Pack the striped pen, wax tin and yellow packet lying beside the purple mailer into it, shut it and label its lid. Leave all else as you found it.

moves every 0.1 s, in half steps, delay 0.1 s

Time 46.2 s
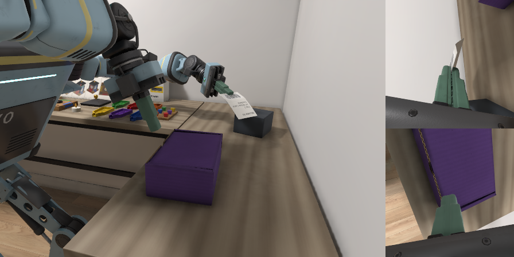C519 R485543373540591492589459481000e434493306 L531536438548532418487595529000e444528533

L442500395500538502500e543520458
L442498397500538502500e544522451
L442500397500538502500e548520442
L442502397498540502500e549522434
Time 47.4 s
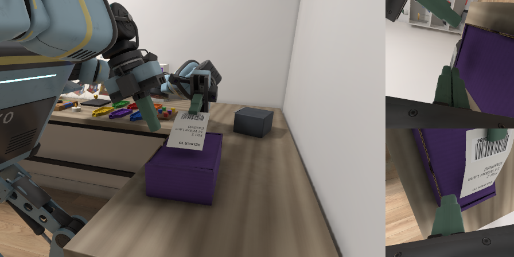C519 R485543373540591492589459481000e434493306 L502538386481531407506595530000e468539498

hold
L503520495500496500500
R504502501 L505538493500492500500
R525508502 L502544502
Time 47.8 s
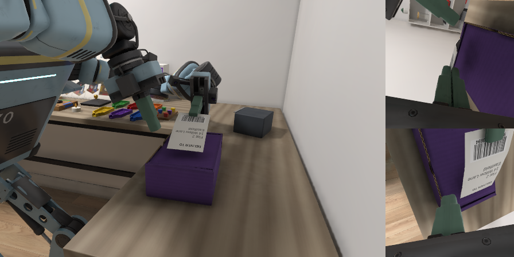C519 R485543373540591492589459481000e434493306 L503540386482531407506595530000e468540498

R547518504500498502500 L503538514
R564526507500496502500 L503534518
R570532507500496500500e520520529 L504528513
R554532506500496498500 L501526508e495504507
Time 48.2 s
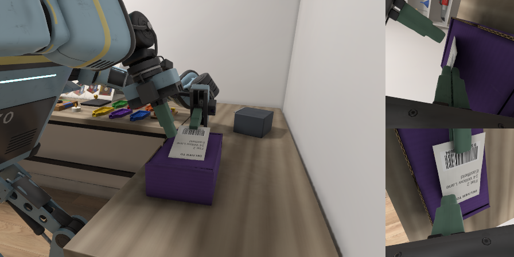C519 R495547374539592492590460483000e436496309 L503548388484531406505595530000e466544500

R529530503 L499524506
R513530502 L501514504
R504530499
R500520500 L500500500
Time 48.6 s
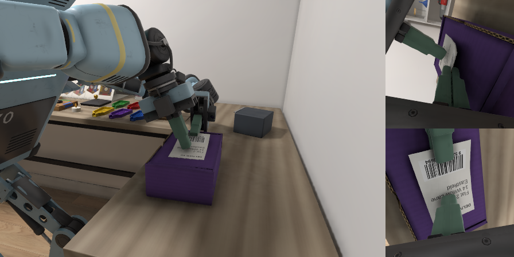C519 R501554374540591493590459484000e439500313 L503552389484531406505595530000e465546501

hold
hold
L500492500500500502513
L500488500
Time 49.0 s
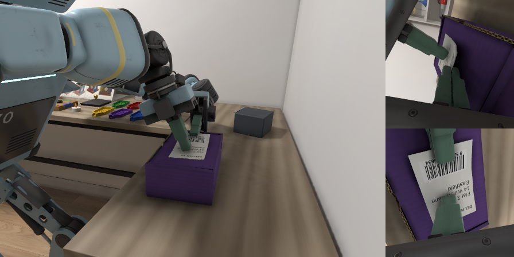C519 R501555374541591493590459484000e439500313 L503552389484531406506595531000e465546501

L500490500
L501496506
L504496522
L507494537
